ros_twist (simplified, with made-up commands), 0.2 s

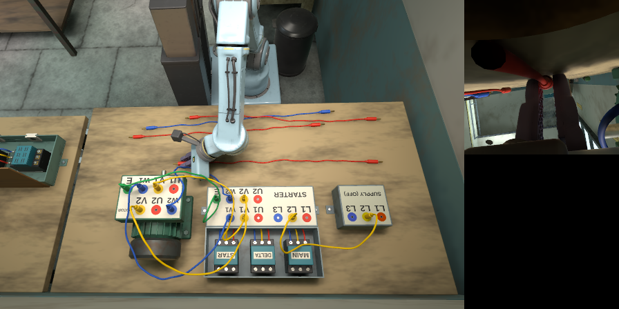R -155 -437 14, -75 -4 -66, 5 -100 0, 10. Base. Camera 13 -753 779, -3 40 -92, 100 -1 -4

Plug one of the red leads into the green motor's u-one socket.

twist: {linear: {x: 0.000, y: -0.001, z: 0.016}, angular: {x: 0.00, y: -0.09, z: -0.04}}
gripper: {position: 0.006}
cmd_vel: {linear: {x: 0.000, y: 0.000}, angular: {z: 0.00}}
